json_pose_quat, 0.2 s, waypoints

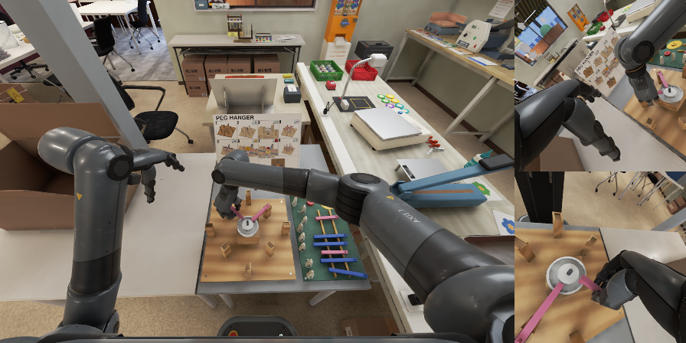R 497 84 115, 20 -22 -96, -67 68 -29, 8, tips 17 34 123, 25 58 124, 6 58 124, -14 42 57. L 459 254 342, -1 1 -100, -94 34 1, 96, tips 17 13 122, 29 -106 123, 6 -107 125, -18 -107 121. Base. Head 0 49. Camera 128 0 759, 66 0 -75, 0 -100 0
{"right": {"position": [0.497, 0.084, 0.115], "rotation": [0.051, -0.374, 0.915, -0.139], "gripper": 0.008, "thumb": [0.017, 0.034, 0.123], "index": [0.025, 0.058, 0.124], "middle": [0.006, 0.058, 0.124], "ring": [-0.014, 0.042, 0.057]}, "left": {"position": [0.459, 0.254, 0.342], "rotation": [0.003, 0.576, -0.817, -0.006], "gripper": 0.096, "thumb": [0.017, 0.013, 0.122], "index": [0.029, -0.106, 0.123], "middle": [0.006, -0.107, 0.125], "ring": [-0.018, -0.107, 0.121]}, "base": [0.000, 0.000, 0.000], "head": [-0.001, 0.848]}

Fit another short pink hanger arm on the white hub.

{"right": {"position": [0.497, 0.082, 0.109], "rotation": [0.049, -0.377, 0.915, -0.133], "gripper": 0.000, "thumb": [0.018, 0.044, 0.121], "index": [0.024, 0.054, 0.123], "middle": [0.006, 0.054, 0.123], "ring": [-0.013, 0.043, 0.056]}}
